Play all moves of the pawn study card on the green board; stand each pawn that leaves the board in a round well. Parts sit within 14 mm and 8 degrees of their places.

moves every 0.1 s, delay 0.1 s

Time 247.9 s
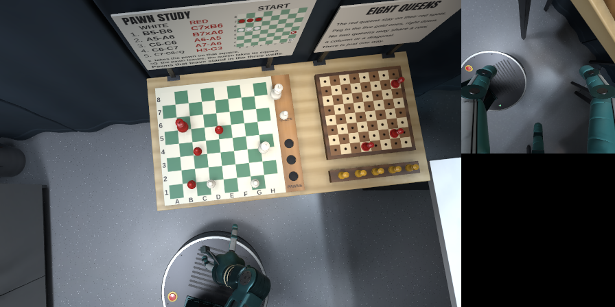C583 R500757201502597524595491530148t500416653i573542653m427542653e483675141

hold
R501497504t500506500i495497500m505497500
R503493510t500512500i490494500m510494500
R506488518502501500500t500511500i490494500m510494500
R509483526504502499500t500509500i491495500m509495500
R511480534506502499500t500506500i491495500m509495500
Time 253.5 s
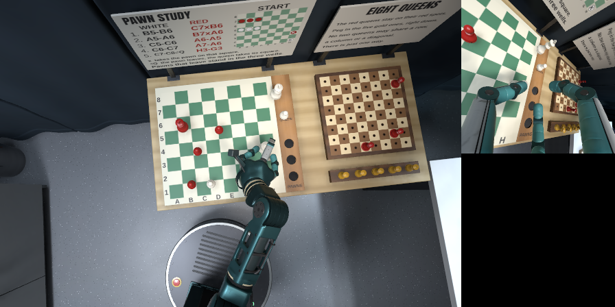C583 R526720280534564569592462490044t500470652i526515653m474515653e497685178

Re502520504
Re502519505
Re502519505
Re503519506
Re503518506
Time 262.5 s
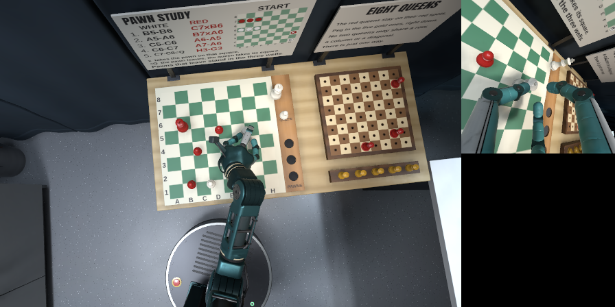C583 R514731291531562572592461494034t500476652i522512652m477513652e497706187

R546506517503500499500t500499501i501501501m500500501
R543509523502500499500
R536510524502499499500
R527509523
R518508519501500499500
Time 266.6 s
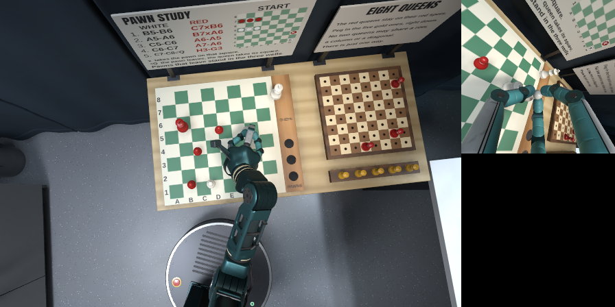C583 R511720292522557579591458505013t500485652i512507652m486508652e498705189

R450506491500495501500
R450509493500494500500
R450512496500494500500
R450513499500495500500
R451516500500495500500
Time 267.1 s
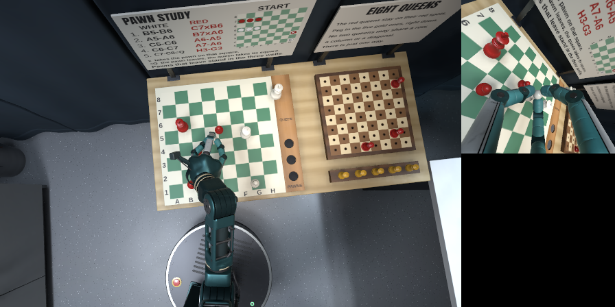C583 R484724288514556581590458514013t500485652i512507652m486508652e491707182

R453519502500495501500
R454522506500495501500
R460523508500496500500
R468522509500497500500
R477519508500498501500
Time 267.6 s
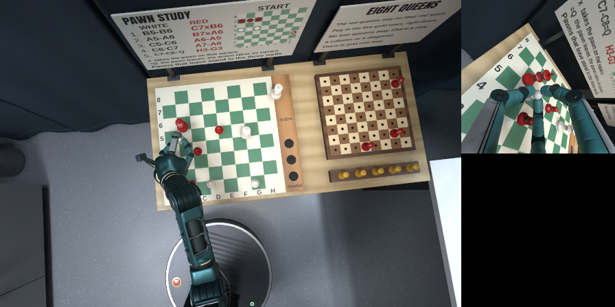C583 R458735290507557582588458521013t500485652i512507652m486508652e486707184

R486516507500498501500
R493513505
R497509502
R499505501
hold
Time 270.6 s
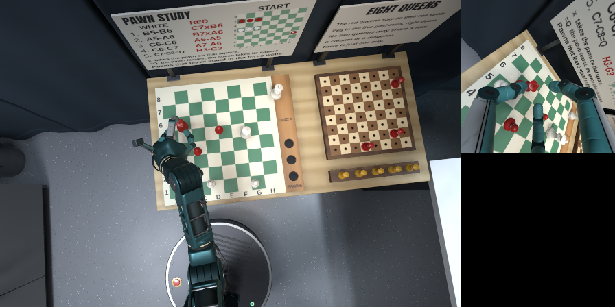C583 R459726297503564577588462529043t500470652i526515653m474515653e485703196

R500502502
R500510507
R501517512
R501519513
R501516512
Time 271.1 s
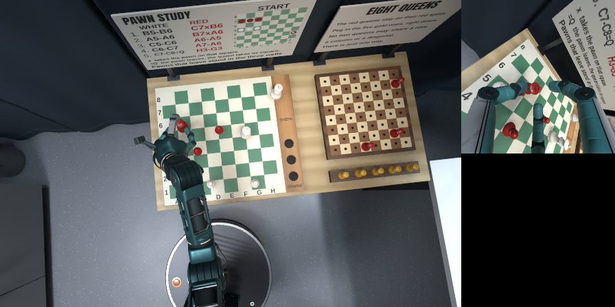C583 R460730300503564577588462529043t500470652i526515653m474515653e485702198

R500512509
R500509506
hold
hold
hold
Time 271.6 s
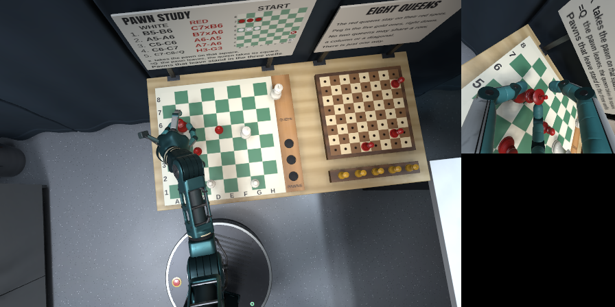C583 R460736304503564577588462529043t500470652i526515653m474515653e485701200

R500500500
Rt500503500i496498500m503498500
Rt500509500i491495500m508495500
Rt500512500i489493500m511494500
Rt500512500i493496500m511494500
Rt500503499i494497498m505497498
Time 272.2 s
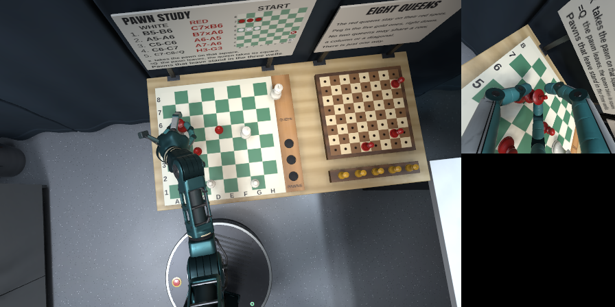C583 R460736304503564577588462529024t500480652i517510653m482510653e485701200

Rt500505497i491495495m508495495
Rt500505497m508495495
R501497499t500507497i493496497
R502493498
R506490494i494496498
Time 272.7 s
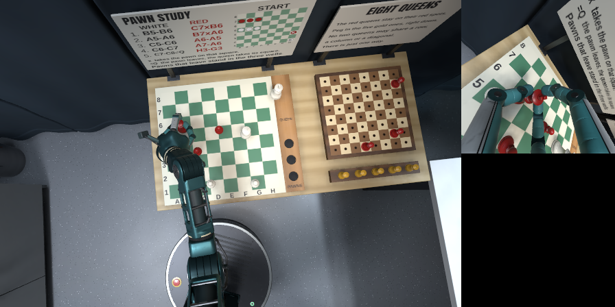C583 R460735304503564577588462529017t500482652i513508651m485509652e485701200

R511489490500501500500
R520490485500503500500
R530492481500505500500
R538494479500507500500
R543496479500509500500i495496497m506495498
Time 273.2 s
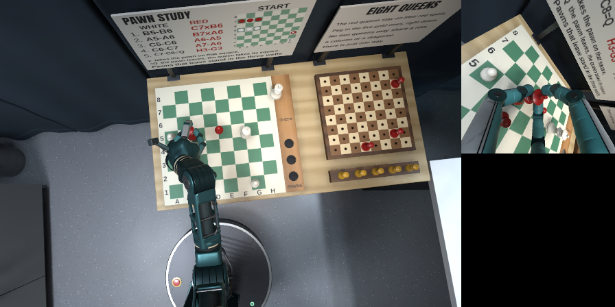C583 R471730296507564577589462524017t500482652i513508652m485509652e488704194

R545498480500510500500i495496497m506495498
R546499482500510500500i495496497m506495497
R547499484500511499500i495496497m506494497
R547500486500511499500i495496497m506494497
R547501487500511500500i495496497m506494497
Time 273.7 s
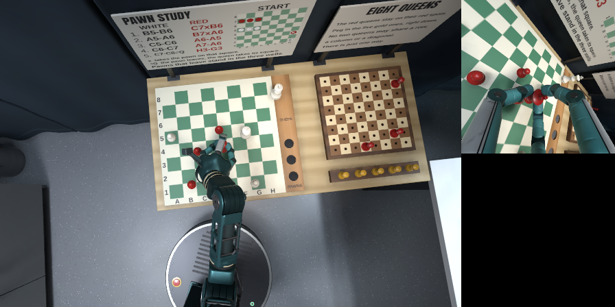C583 R496729286521564574592462507017t500482652i513508652m485509652e493707183

R548501489500510500500i495496497m506494497
R548503491500509499500i495496497m506494497
R547505494500508499500i495495497m506494496
R540506497500507500500i495495497m506494496
R531507500500505500500i495495497m506494496
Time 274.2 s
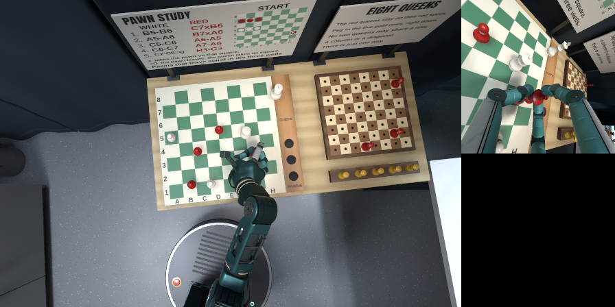C583 R523731281533564570592462491017t500482652i513508652m485509652e497707181

R521509501500503499500i495495497m505494497
R512509502i495495497m505494497
R506508501500501500500i495495497m505494497
R502507500i495495497m505493497
Ri495495497m505493497
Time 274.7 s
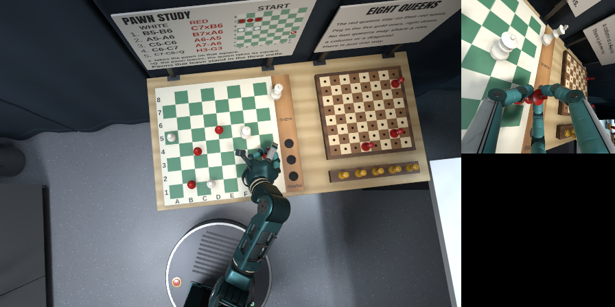C583 R531735282536564568592462488017t500482652i513508652m485509652e500707182

R500501500i496495497m505493497
Ri496495497m505493497
Rt500507497i496495497m505493496
Rt500505498i497497498m504495498
R500501500t500501500i499499500m501499500
Rt500499500i501500500m499500500
Rt500498500i501501500m499501500
Rt500498500i502501500m498501500
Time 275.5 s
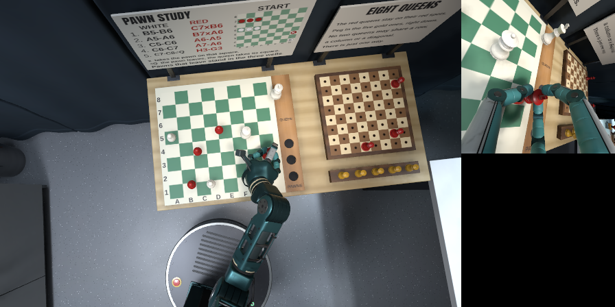C583 R531736281536564568592462488019t500481652i514508652m484509652e499707182

Rt500498500i502501500m498501500
Rt500493500i507504500m494503500
Rt500490500i510506500m492505500
hold
Rt500496500m495503500
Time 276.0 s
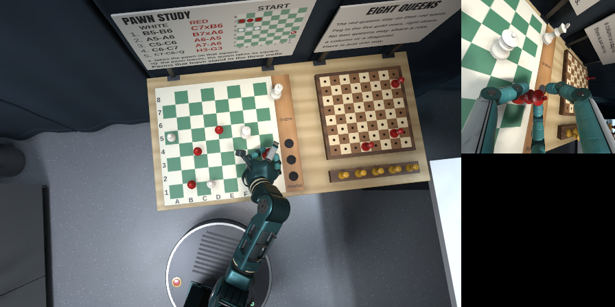C583 R531736282536564568592462488037t500472652i522513652m477513652e499707182

R500499500t500504500i498499500m503498500
R498494496t500504500m504498500
R495489491t500504500
R490485485i498499499m503499499
R485485479501500499500t500505499i494496498m506496498
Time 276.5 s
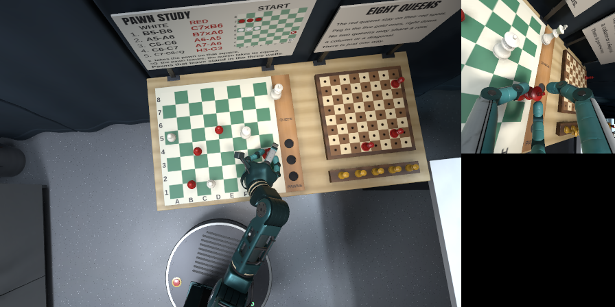C583 R530733279536564568592462488034t500474652i522513652m478512652e499707180

R480491471502499499500t500501500i499500500m501499500
R477499465502499499500t500503499i496498499m504498499
R479507463502499499500t500499501i502501502m497502502
R483512462m497502501
R488512465501499499500
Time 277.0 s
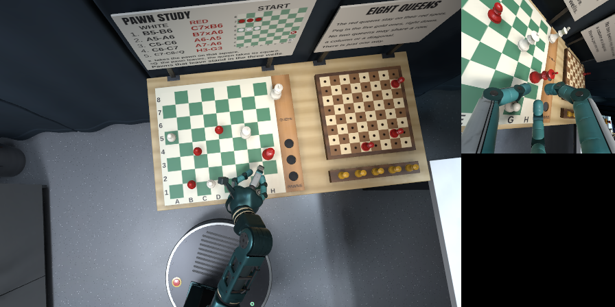C583 R519731261536561571591461488028t500477652i519511652m481511652e491709163

R493509471i501501500
R497508480500499500500
R500508489
R500506496
hold
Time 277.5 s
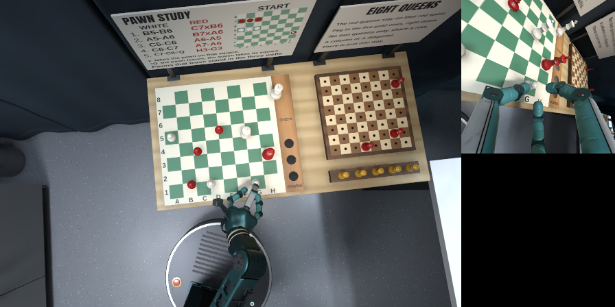C583 R516736250535560572591460489032t500476653i521512652m479512652e483707149

hold
hold
R503506506
R506513512
R507514514
R506512512
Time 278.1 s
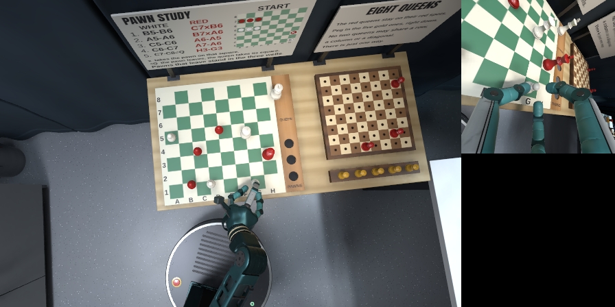C583 R518739252535561571591460489032t500476653i521512652m479512652e484707150

R504510509
R503507506
hold
hold
hold
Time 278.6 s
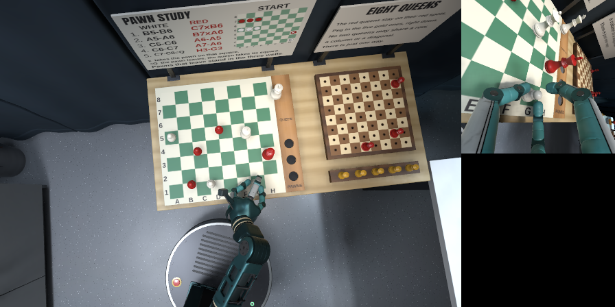C583 R520744256535561571591460489032t500476653i521512652m479512652e486708154

Rt500506500i495497500m505497500
Rt500510500i491495500m509495500
Rt500503499i496498499m504498499
Rt500501500i499499500m501499500
Rt500503500i497498500m504498500
Rt500504499i496498499m504497499
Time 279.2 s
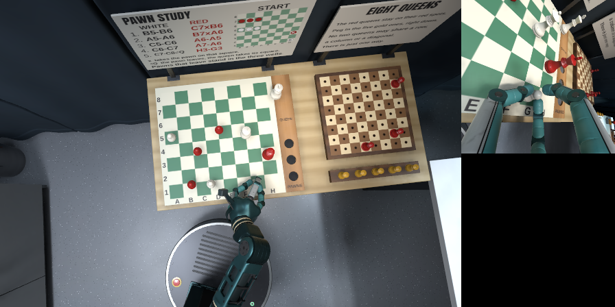C583 R520744256535561571591460489020t500482652i515509652m484509652e486708154

Ri496497498
Rt500504498i496498498m505497497
R500498501t500504499m504498498
R499495501
R495491504
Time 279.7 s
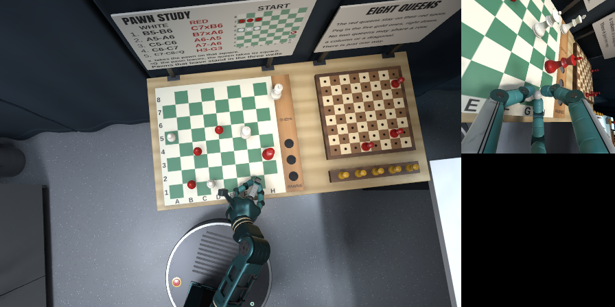C583 R520744256535561571591460489013t500485652i512507651m486508652e486708154

R490489508500499500500
R482490515500498500500
R473492523501497500500
R466494529501495500500
R462496533500494500500
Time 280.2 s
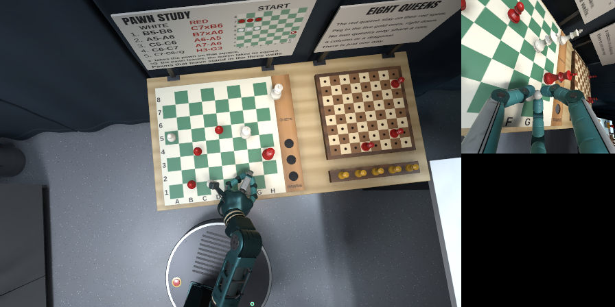C583 R512739263534560572591460491013t500485652i512507651m486508652e489709158

R460498534500493500500
R460499535500492501500
R460501534500492501500
R460502534500493500500
R462503532500494500500
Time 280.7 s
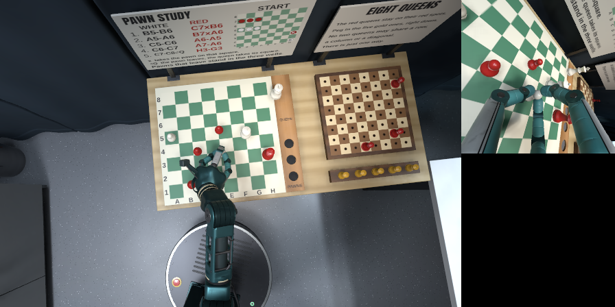C583 R490738282524560576592460502013t500485652i512507651m486508652e492708173

R468505527500495501500
R475507521500496501500
R483509514
R491509508
R496508503500499500500
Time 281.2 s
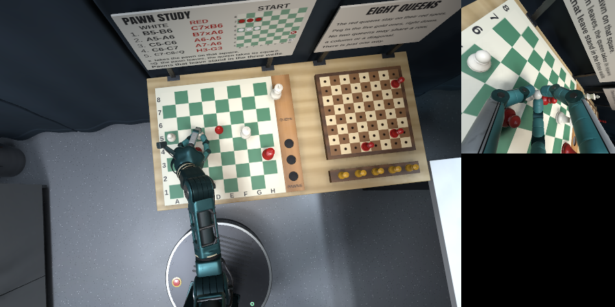C583 R474741295519560578591460509013t500485652i512507651m486508652e488706187

R499506501
hold
hold
hold
Rt500502499i499499500m501499499
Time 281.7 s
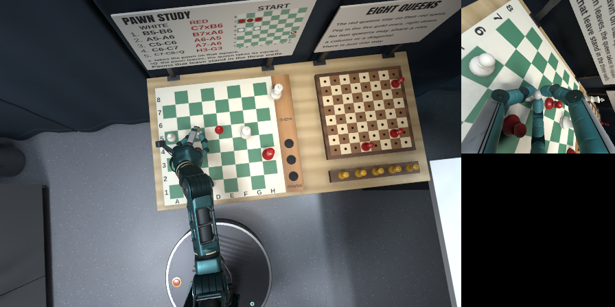C583 R473744296518560578591460510013t500485652i512507651m486508652e488706188

R500501500t500499500i499500500m501500500
Ri501500500m499500500
Rt500498500i502501500m499501500
Rt500498500m498501500
Rt500497500i503502500m497502500
Rt500493500i506504500m493504500
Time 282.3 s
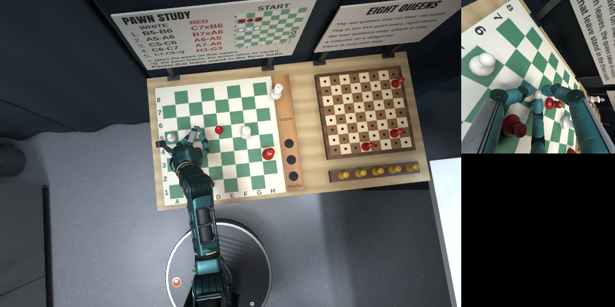C583 R473744296518560578591460510017t500483652i514508652m485509652e488706188

R500500500
Ri505503500m497502500
Ri503502501
R499497497
R498492492502500500500
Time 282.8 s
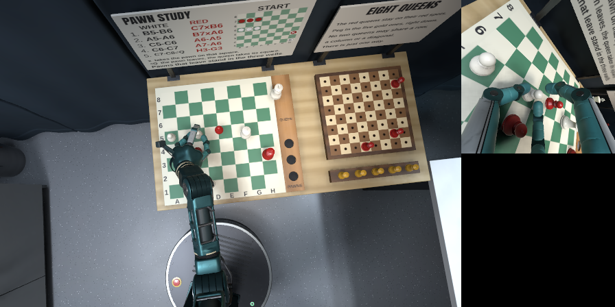C583 R473744296518560578591460510031t500476652i520512652m479512652e488706188

R498489487506500499500
R497489484511500497500
R497487479513499497500
R497487471510499498500
R498489468502499500500
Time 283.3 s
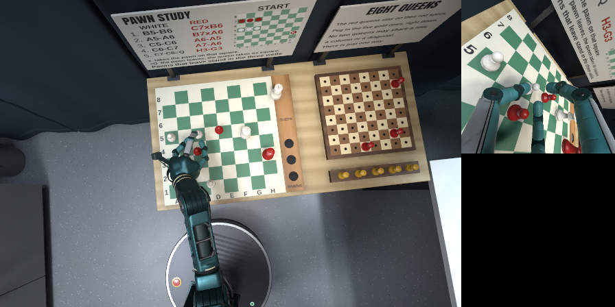C583 R471738289519548585590456505032t500476652i521512653m479512652e489708176

R498492471492499502500
R499497479488500502500
R501504488491500501500
R501507495495500501500
R501504498
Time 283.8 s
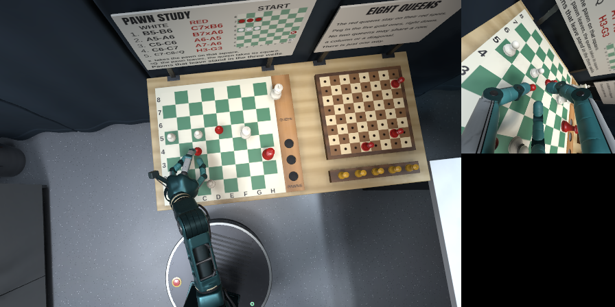C583 R471736275517556581590459510032t500476652i521512653m479512652e491709167

hold
hold
hold
R501507507
R503513513
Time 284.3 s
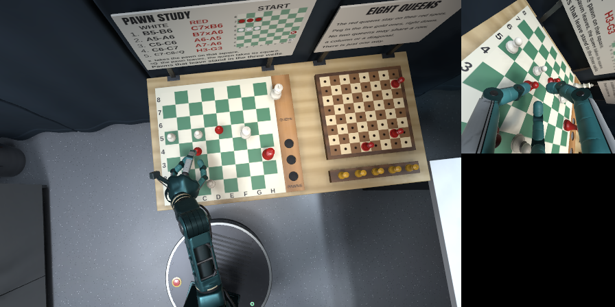C583 R471737275517558580591459510032t500476652i521512653m479512652e491709167

R503514514
R502512513
R502509510
R502506506
R501503503
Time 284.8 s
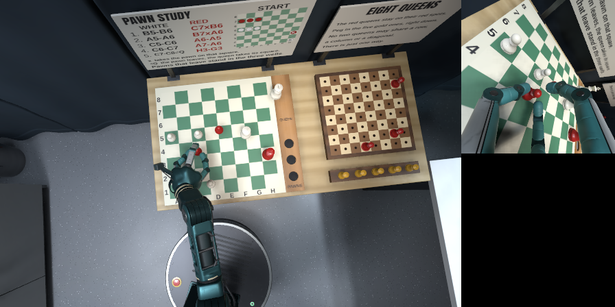C583 R472743281517558580591459510032t500476652i521512653m479512652e490709172

hold
hold
R500500500t500503500i497498500m502499501
Rt500508500i492496500m506496501
Rt500502499i498499499m501499499
Rt500504499i495497498m505497498
